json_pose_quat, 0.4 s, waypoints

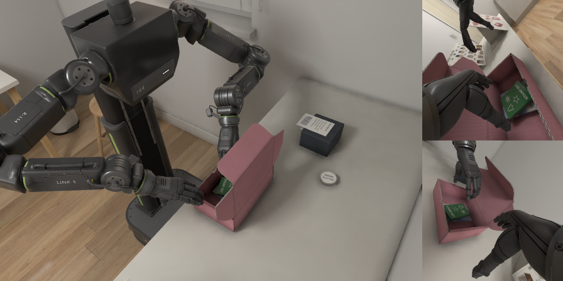R 428 -240 962, 16 13 -98, 75 63 21, 81, tips 13 -15 101, 18 93 102, 3 94 103, -11 94 100, -24 93 83. L 440 -31 925, 26 1 -97, -31 95 -7, 81, tips 12 8 104, 17 -86 105, 4 -86 105, -10 -86 102, -23 -85 87. Base. Camera 837 -531 1665, -48 52 -71, 79 61 -9
{"right": {"position": [0.428, -0.240, 0.962], "rotation": [0.045, 0.422, 0.900, 0.095], "gripper": 0.081, "thumb": [0.013, -0.015, 0.101], "index": [0.018, 0.093, 0.102], "middle": [0.003, 0.094, 0.103], "ring": [-0.011, 0.094, 0.100], "little": [-0.024, 0.093, 0.083]}, "left": {"position": [0.440, -0.031, 0.925], "rotation": [0.130, -0.162, 0.978, -0.014], "gripper": 0.081, "thumb": [0.012, 0.008, 0.104], "index": [0.017, -0.086, 0.105], "middle": [0.004, -0.086, 0.105], "ring": [-0.010, -0.086, 0.102], "little": [-0.023, -0.085, 0.087]}, "base": [0.000, 0.000, 0.000]}

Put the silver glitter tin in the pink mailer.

{"right": {"rotation": [0.046, 0.422, 0.901, 0.094], "little": [-0.024, 0.092, 0.083]}, "left": {"position": [0.425, 0.090, 0.951], "rotation": [0.060, -0.353, 0.934, -0.005], "gripper": 0.080, "index": [0.017, -0.087, 0.105], "middle": [0.004, -0.085, 0.105], "little": [-0.023, -0.086, 0.087]}}
